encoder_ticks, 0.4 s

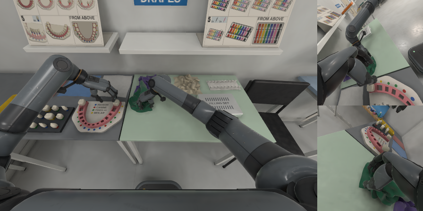R joints 52 13 -49 64 75 -65 -51, 585 81 815, 0 0 -100, -5 100 0, 40, tips 17 19 124, 26 75 125, 6 75 124, -13 40 66. L joints 19 59 -8 112 94 -85 -44, 507 259 981, 0 -1 -100, -20 98 -1, 41, tips 16 -18 123, 26 -75 124, 6 -75 124, -13 -40 67. Torso joints 673. Base. Head 0 52. Camera 125 1 1421, 61 0 -79, 0 -100 0
2636,2195,1491,2781,2896,1306,1473,40,17,19,124,26,75,125,6,75,124,-13,40,66,2265,2724,1962,3325,3122,1080,1550,41,16,-18,123,26,-75,124,6,-75,124,-13,-40,67,673,0,0,2048,2049,2640

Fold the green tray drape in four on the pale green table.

2645,2179,1490,2743,2913,1301,1425,40,17,18,124,26,75,124,6,75,125,-13,40,66,2266,2724,1961,3323,3122,1079,1549,41,17,-17,123,26,-75,124,6,-76,124,-13,-41,66,673,0,0,2048,2049,2640
